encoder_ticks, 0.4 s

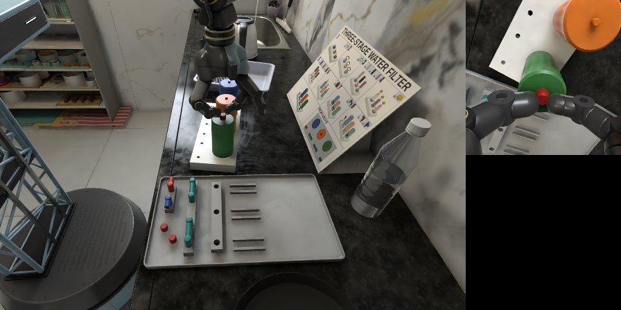R joints -5 39 -18 114 26 29 -51, 658 -90 155, 4 1 -100, 94 34 4, 8, tips 0 -17 158, 30 94 176, 0 14 161, -30 94 176. Torso joints 625. Base. Camera 618 -618 516, 9 72 -69, 99 -10 3
1988,2489,1845,3346,2339,2378,1472,8,0,-17,158,30,94,176,0,14,161,-30,94,176,625,0,0,2048

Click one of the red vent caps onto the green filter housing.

1985,2484,1842,3346,2335,2383,1475,8,0,-18,158,30,95,176,0,15,161,-30,95,176,625,0,0,2048
